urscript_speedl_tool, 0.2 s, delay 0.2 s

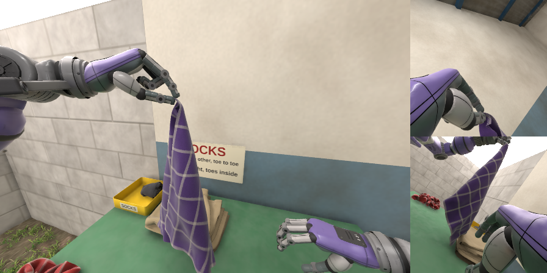R 210 354 236, -51 82 26, -73 -57 37, 51, tips 14 14 124, 21 80 125, 3 80 126, -13 80 122. L -69 -6 289, 77 57 29, -53 82 -21, 0, tips 14 -41 124, 17 -55 125, 6 -45 63, -10 -43 56. Base. Head 25 15. Camera 1335, 0 26 97, 100 0 0

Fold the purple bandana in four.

speedl(in_tool([0.000, 0.000, 0.000, 0.00, 0.00, 0.00]), a=5) # right
rq_move(118) # right
set_thumb([0.000, 0.000, 0.000]) # right
set_index([0.000, 0.000, 0.000]) # right
set_middle([0.000, 0.000, 0.000]) # right
set_ring([0.000, 0.000, 0.000]) # right
speedl(in_tool([0.000, 0.000, 0.000, 0.00, 0.00, 0.00]), a=5) # left
rq_move(255) # left
set_thumb([0.000, 0.000, 0.000]) # left
set_index([0.000, 0.000, 0.000]) # left
set_middle([0.000, 0.000, 0.000]) # left
set_ring([0.000, 0.000, 0.000]) # left
set_base([-0.167, -0.122, 0.14])
set_head([0.00, 0.00])
